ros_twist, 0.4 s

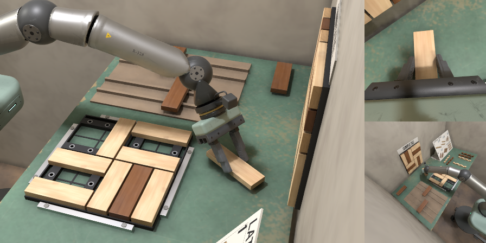R 850 -25 31, 53 -34 -78, -54 -84 0, 45. Camera 954 -769 765, -23 74 -64, 96 29 -1

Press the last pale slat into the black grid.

twist: {linear: {x: 0.000, y: -0.001, z: 0.100}, angular: {x: 0.00, y: 0.01, z: 0.00}}
gripper: {position: 0.035}
